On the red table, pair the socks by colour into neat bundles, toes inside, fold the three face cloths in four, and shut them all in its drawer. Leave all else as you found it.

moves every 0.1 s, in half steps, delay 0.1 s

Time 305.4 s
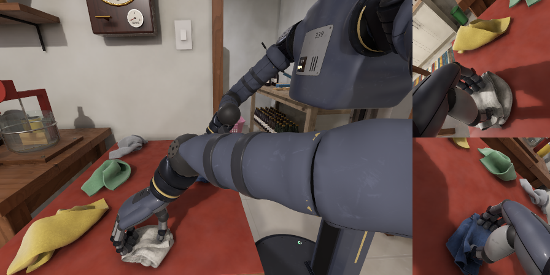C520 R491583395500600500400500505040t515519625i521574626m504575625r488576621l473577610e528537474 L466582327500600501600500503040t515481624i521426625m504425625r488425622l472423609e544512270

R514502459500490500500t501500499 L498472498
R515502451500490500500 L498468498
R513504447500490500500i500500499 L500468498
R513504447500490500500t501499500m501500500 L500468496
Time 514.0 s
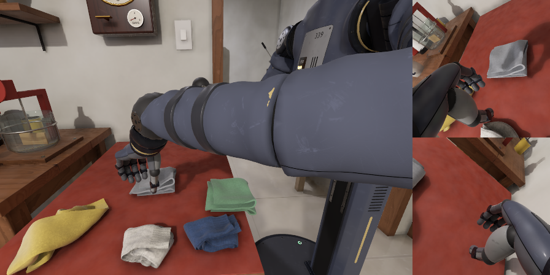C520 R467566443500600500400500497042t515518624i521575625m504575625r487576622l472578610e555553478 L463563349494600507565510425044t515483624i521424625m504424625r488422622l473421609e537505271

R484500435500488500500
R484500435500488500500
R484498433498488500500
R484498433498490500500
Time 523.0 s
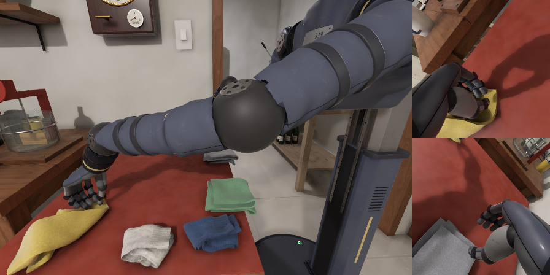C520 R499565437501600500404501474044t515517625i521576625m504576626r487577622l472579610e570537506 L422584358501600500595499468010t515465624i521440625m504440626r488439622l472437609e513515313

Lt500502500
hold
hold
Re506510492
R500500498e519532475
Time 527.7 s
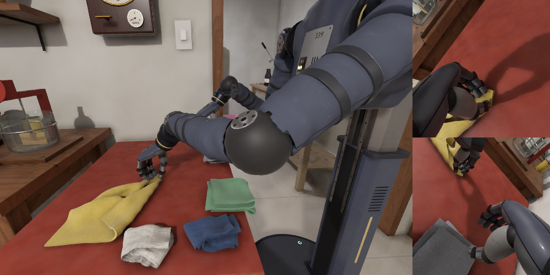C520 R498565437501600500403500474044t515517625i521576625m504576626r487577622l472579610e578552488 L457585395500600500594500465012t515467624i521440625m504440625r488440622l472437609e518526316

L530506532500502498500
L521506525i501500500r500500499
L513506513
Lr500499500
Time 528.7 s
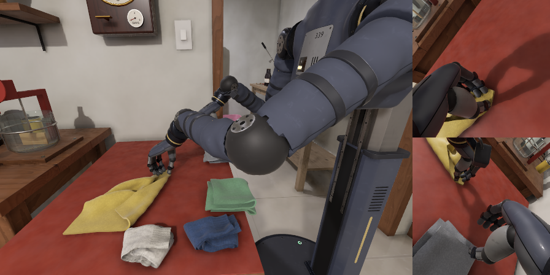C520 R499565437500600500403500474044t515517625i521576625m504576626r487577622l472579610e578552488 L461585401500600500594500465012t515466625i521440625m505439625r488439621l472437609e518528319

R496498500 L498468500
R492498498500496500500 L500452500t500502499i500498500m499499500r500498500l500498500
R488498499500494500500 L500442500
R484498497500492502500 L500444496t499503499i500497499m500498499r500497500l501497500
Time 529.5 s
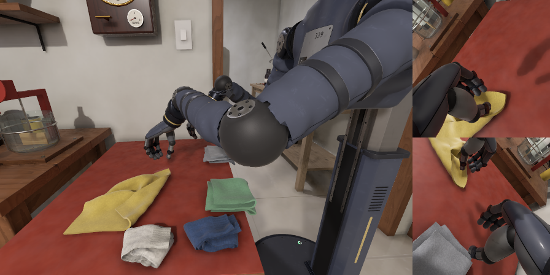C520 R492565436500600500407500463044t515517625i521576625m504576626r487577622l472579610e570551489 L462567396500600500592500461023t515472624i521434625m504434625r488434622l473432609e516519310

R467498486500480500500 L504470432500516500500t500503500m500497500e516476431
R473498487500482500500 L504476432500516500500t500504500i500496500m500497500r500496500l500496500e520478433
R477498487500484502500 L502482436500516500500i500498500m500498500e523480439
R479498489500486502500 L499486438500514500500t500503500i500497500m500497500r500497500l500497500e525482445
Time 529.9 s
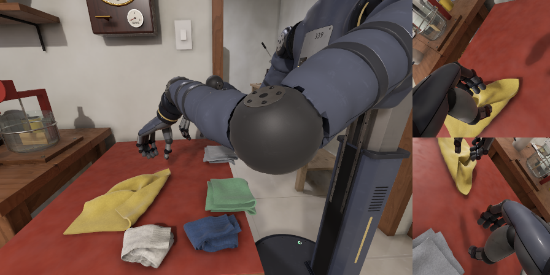C520 R487565433501600500412501452044t515517625i521576625m504576626r487577622l472579610e564550488 L463561384500600500588500453031t515476624i521430625m504430625r488430622l473428609e519516299

R481498489500486500500 L499490438500514498500e525480449
R483498487500486500500 L498490436500516498500t500503500i500497500m500497500r500497500l500497500e525478451
R485500487498488500500 L496490436500516500500e527478450
R485498489498490500500 L494492434502516500500t500503500i500497500m500497500r500497500l500497500
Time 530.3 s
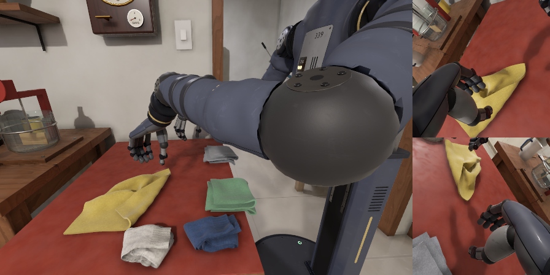C520 R482564430500600500419500442044t515517625i521576625m504576626r487577622l472579610e558549487 L462558369500600499581499442038t515479624i521427625m504427625r487426622l472424609e525510285

R487498489500490500500 L494494434500518500500
R489498487500490500500 L492496434500518500500t500502500m500498500r500498500l500498500
R493500488500492500500 L493498438500516498500
R495500490500494500500 L493498446500514498500
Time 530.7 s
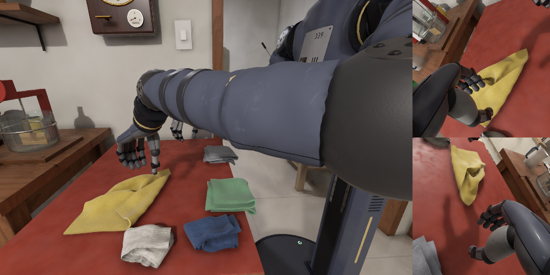C520 R479564428500600500423500436044t515517625i521576625m504576626r487577622l472579610e555548486 L460557355500600500573500432043t515482624i521424625m504424625r487424622l472422609e531507277

R498500494500496500500 L496498464500510500500
R498500498 L497500478500506500500
R498500500500498500500
R500500500
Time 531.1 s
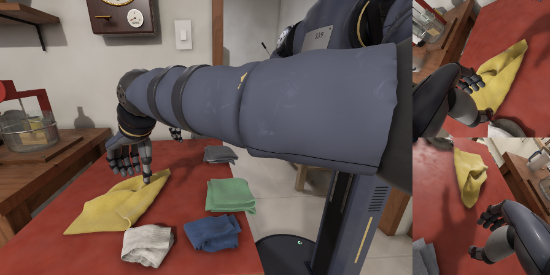C520 R479564427500600500425500434044t515517625i521576625m504576626r487577622l472579610e554548486 L459557348500600500568500427043t515482624i521424625m504424625r487423622l472421609e533506275

hold
hold
R498500494500502500500
R495500488t500501500m500499500r500499500l500499500
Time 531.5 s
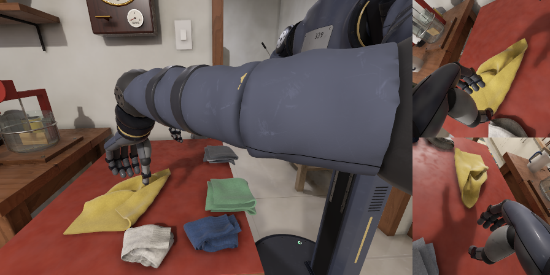C520 R479564426500600500425501434044t515517625i521576625m504576626r487577622l472579610e554548486 L459557348501600500569499427043t515482624i521424625m504424625r487423622l472421609e533506275

R491500478500504502500
R486502469500508502500r500498500l500498500
R484506461500510500500t500505499i500498500m500498499
R484508457500510500500t499503500m500498500r500498500l500498500
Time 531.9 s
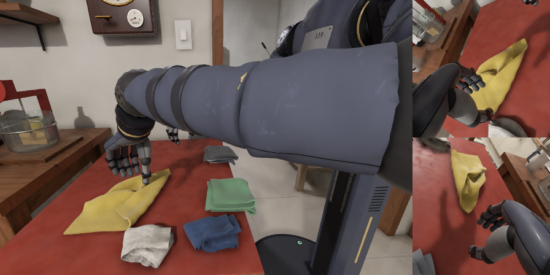C520 R476565420500600500422500438042t516519624i521575625m504575625r487575622l472577610e551550480 L459557348501600500569499427043t515482624i521424625m504424625r487423622l472421609e533506275

R482510457500510500500t500505499m500498499
R482512457500508502500t500501500i500498500m500499500r500498500
R484516461500508502500t500504500m500499500
R484516461500510500500t500500501i500498500m500498500r500498500l500498500
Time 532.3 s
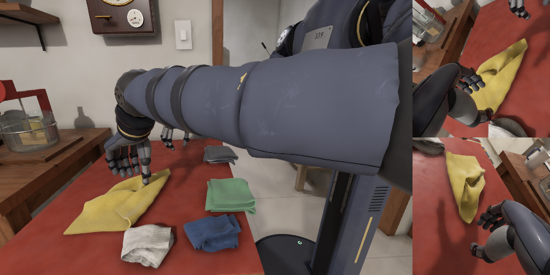C520 R472567411500600500418500443035t515523624i521573625m504573625r487573622l472576610e547551472 L459557348501600500569499427043t515482624i521424625m504424625r487423622l472421609e533506275

R484518461500510500500t500504500m500499500
R484520459498510502500t500499500i500498500m500498500r500498500l500498500
R486526461498508502500t500504499i500499500m500499500
R488532465500508500500t500499500
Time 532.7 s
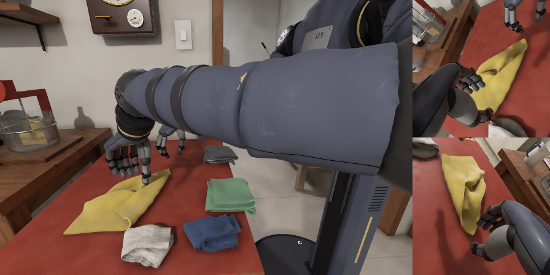C520 R468572403500600500414500449032t515524624i521571625m504571625r487571622l472574610e545553464 L459557348501600500569499427043t515482624i521424625m504424625r487423622l472421609e533506275

R491536474500506500500
R493538484
R498538494498502504500
R500536498498500506500t500499500
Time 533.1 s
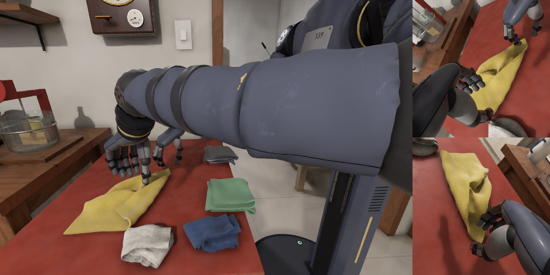C520 R467580399499600500413499451032t515524624i521571625m504571625r487571622l472573610e547554461 L459557348501600500569499427043t515482624i521424625m504424625r487423622l472421609e533506275

R502528500498500504500
R500516500498500502500
R500508500
hold
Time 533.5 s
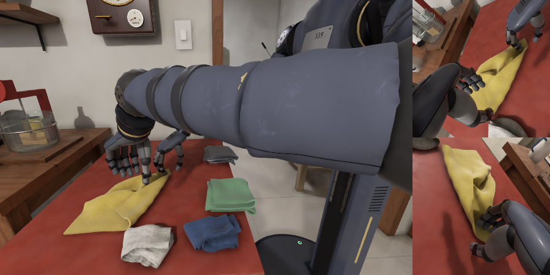C520 R467584399497600499413497451033t515523624i521571625m504571625r487571622l472573610e549555461 L459557348501600500569499427043t515482624i521424625m504424625r487423622l472421609e533506275

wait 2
R500500500
R500502500
R500504500
R500504500
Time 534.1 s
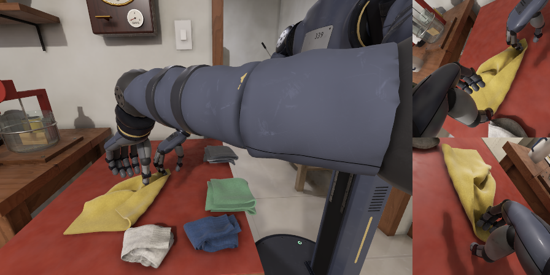C520 R467585399497600499413497451033t515523624i521571625m504571625r487571622l472573610e549555461 L459557348501600500569499427043t515482624i521424625m504424625r487423622l472421609e533506275

R500504500
R500504498
R500504498
R500504500
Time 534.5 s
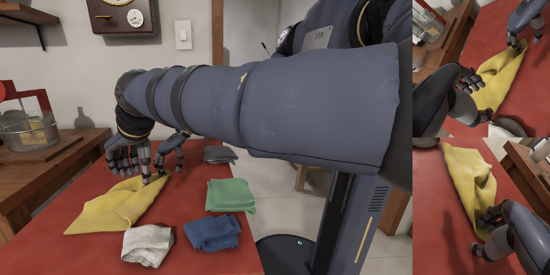C520 R467585399497600498413497451033t515523624i521571625m504571625r487571622l472573610e549556461 L459557348501600500569499427043t515482624i521424625m504424625r487423622l472421609e533506275

hold
R500504500
Ri500500501m499500501
R502504500500500500500
Ri500500501
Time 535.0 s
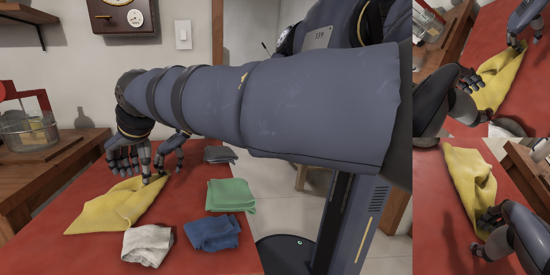C520 R467586399496600498413496451032t515523624i521570625m504570625r487571622l472573610e550556461 L460557348501600500569499427043t515482624i521424625m504424625r487423622l472421609e533506275

R500504502
hold
Rt500502500i500497500m500499500r500493500l500492500
R498504500t500507499i500495499m500498499
R496504498t500501500i500498500m500499500r500496500l501495500
Rt500506499i500495499m500497500r500497500l501497500
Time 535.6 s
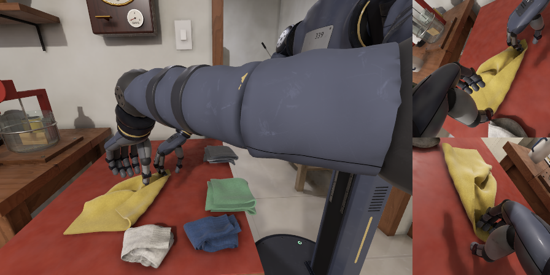C520 R466586398496600498413496451026t515527624i521567625m504569625r487565622l472567610e549556461 L460557348501600500569499427043t515482624i521424625m504424625r487423622l472421609e533506275

R496504500t500501501i500497500r501500500l500501500
R496504498t500502500m501500500r500497500l500498500
R496504498t500507499i500495499m500498500r500497500l500497500
Rt500501500i501500500m500501501
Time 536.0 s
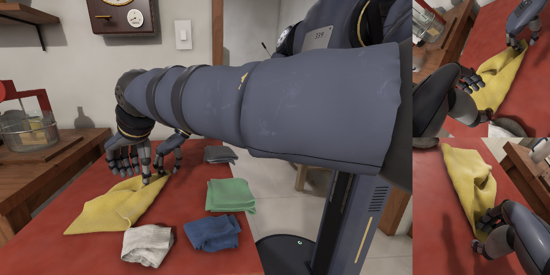C520 R465586398496600498413496451021t515529624i521564625m504566625r488563622l472566610e548555460 L460557348501600500569499427043t515482624i521424625m504424625r487423622l472421609e533506275

R496504498t500505499i500498499m500499500r500498500
R496504498t500500501i500499501m500498501
R496504498t500502501i500498501m500496501r500498500l500498500
R496502498t500502501i500498501
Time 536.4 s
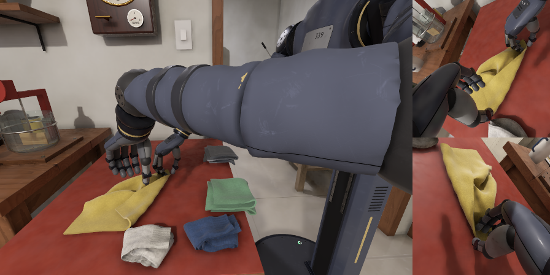C520 R465586397496600498413496451014t515533624i521561625m504563625r487561622l472563610e548555459 L460557348501600500569499427043t515482624i521424625m504424625r487423622l472421609e533506275

R496504498t500504500i500496500m500496500r500497500l500496500
Ri500498500r500497500
R498504500t501510497i500496499m500498499r500495500l500496500
Rt501518494i500492497m500496499l500496500
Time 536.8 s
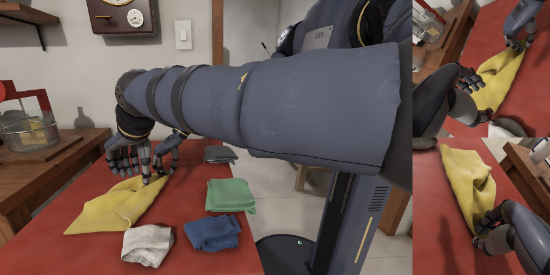C520 R464586397496600498413496451009t515534625i521558625m504559625r487557622l472559610e547555459 L460557348501600500569499427043t515482624i521424625m504424625r487423622l472421609e533506275

Rt502522491i499489496m500495498
hold
Rt501516493r500499500
hold
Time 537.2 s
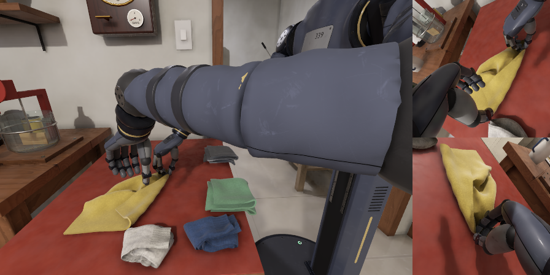C520 R464586397496600498413496451000t516542623i520556625m504556624r487553622l472555610e547555459 L460557348501600500569499427043t515482624i521424625m504424625r487423622l472421609e533506275

Rm500497499
Rr500499500
Rt501516493
R500504500l500499500
Ri500489496
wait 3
R502504502t501513495i500490497l500501500
R504504504t500504498i500496498m500503501r500504500l500504500e497496514
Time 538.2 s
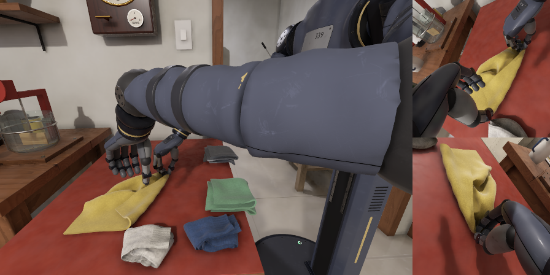C520 R464586397496600498413496451000t516543622i521557625m504553623r487553622l472554610e547555459 L460557348501600500569499427043t515482624i521424625m504424625r487423622l472421609e533506275

R508502506t499490502i500505500m500509502r500508500l500510500e497496518
R510500507t499488502i500504500m500507502r500508500l501506499
R508494504t500479502i500512500m500513501r500510500l500512500
R502488502t500491501i500506500m500506501r500505500l500505500
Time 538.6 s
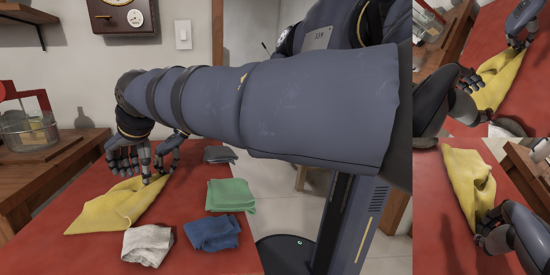C520 R465585398497600498413496451011t515535624i521562625m504560624r487560622l473562609e547555462 L459557348501600500569499427043t515482624i521424625m504424625r487423622l472421609e533506275

R494488498t500489501i500512500m500512501r500510500l500510500
R490492497t500498500i500503500m500504500r500506500l500505500
R490498495t500491500i500508500m500509500r500511500l500511500
R494502494
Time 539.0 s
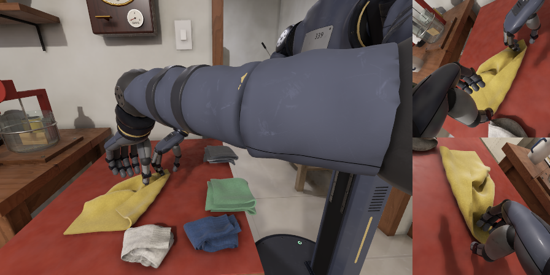C520 R464584398497600498413496451033t515524624i521572625m504571625r487570622l472572609e546554461 L459557348501600500569499427043t515482624i521424625m504424625r487423622l472421609e533506275

R496506496
R498508500r500502500
R500506500
hold
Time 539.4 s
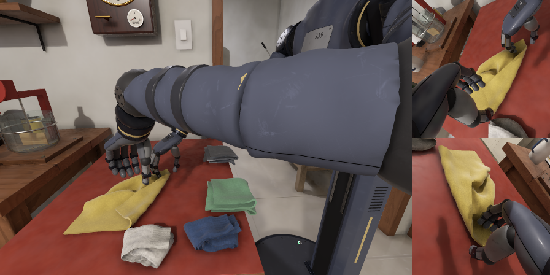C520 R463585397497600498413496451044t515517624i521576625m504576625r487576622l472579610e546554460 L459557348501600500569499427043t515482624i521424625m504424625r487423622l472421609e533506275

hold
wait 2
R500502500
hold
R500502500
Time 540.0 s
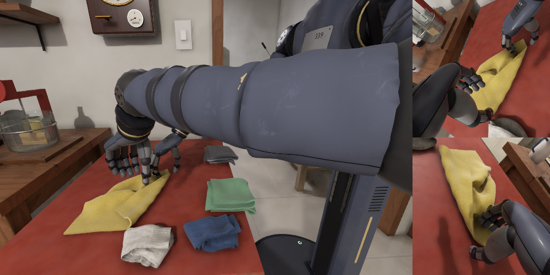C520 R463585397497600498413496451044t515517624i521577625m504576625r487577622l472579609e546554460 L459557348501600500569499427043t515482624i521424625m504424625r487423622l472421609e533506275

R502502500
hold
R500502502
hold
R500504500
hold
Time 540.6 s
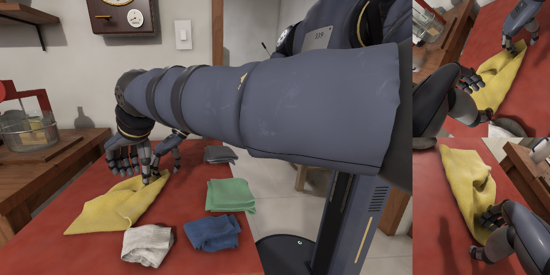C520 R463586397496600498413496451044t515517624i521576625m504576625r487577622l472579609e546554460 L460557348501600500569499427043t515482624i521424625m504424625r487423622l472421609e533506275

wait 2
Rt500503500i500499500r500495500l500494500
R498504500t501509499i500496500m500498500
R496504498t501515497i500493499m500497499
R496504498t501520495i500489498m500494499r500497500l500498500
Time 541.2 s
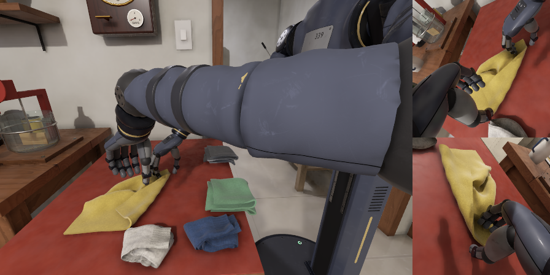C520 R463586397496600498413496451034t516525623i521574625m504574625r487572622l472574610e546554460 L460557348501600500569499427043t515482624i521424625m504424625r487423622l472421609e533506275

R496502498t501513497r500497500l500497500
R498502498t501512497i500492498m500494499r500496500l500497500
R498504498t501508498i500494499m500495499r500496500l500496500
R496502498i500494500m500495500r500496500l500496500
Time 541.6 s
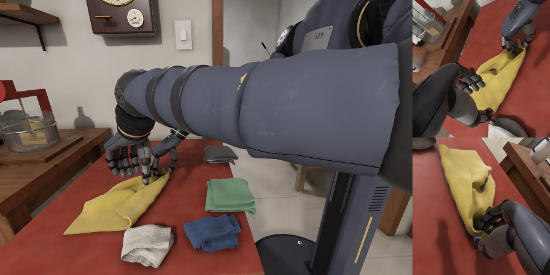C520 R462586396497600498413496451011t517540620i521565623m504568623r487568622l472570610e545554459 L459557348501600500569499427043t515482624i521424625m504424625r487423622l472421609e533506275

Rt500505499m500496500r500497500l500496500
R496504498t500504500i500495499m500496500r500497500l500496500
Rt500503500i499495499m500496500r500496500l500496500
R496504500t500503500i499495499r500496500l501496500
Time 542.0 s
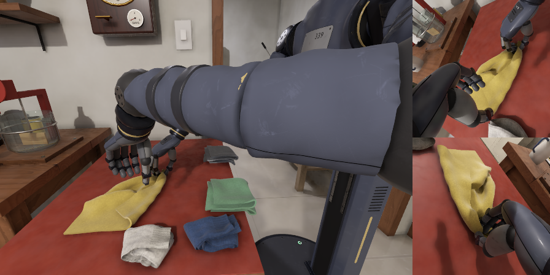C520 R461586396497600498413496451003t517545619i521561623m504563623r487564622l472566610e544554459 L459557348501600500569499427043t515482624i521424625m504424625r487423622l472421609e533506275

R496504498t500504499i500494499m500497500
R496504498t500505499i500493499m500497500r500498500l500498500
R496504498t500506498i500493498m500497500r500498500l500498500
R496504498t500507498i500492498m500497500r500497500l500498500
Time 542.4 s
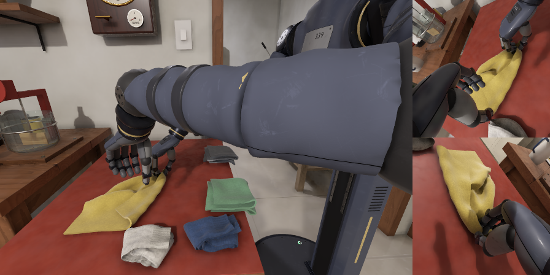C520 R461586395496600498413496451001t517544620i521560624m504560624r487560622l472562610e544553458 L460557348501600500569499427043t515482624i521424625m504424625r487423622l472421609e533506275

R496504498m500497499l500498500
R496504498t500508497i500492497r500498500l500498500
R496504498i499491497m500497499r500498500l500498500
R496504498t500508497
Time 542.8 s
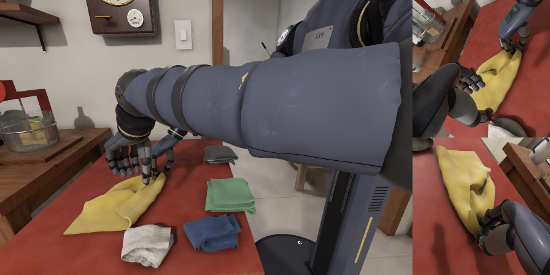C520 R460586395497600498413496451000t517545620i521560624m504558623r487557622l472559610e543553458 L460557348501600500569499427043t515482624i521424625m504424625r487423622l472421609e533506275

hold
Rl500499500
Rt500509497i500490497
hold
R498502500m500498500r500499500
Rm500497500l500499500
Rt500509496i500489496
Rt500510496r500499500
